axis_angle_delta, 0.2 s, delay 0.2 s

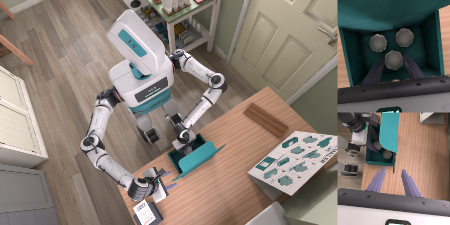R 591 -165 1024, 4 42 -91, 100 -6 2, 50. L 492 6 820, 26 0 -97, 0 -100 -1, 61. Base. Camera 682 -133 1954, -39 14 -91, 53 84 -9

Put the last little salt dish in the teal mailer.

right position: 0.0 0.0 0.0
left position: 0.2 0.1 -2.3; rotation: -0.72 -0.69 0.00 0.5; gripper: 7.5
base: 0.0 0.0 0.0
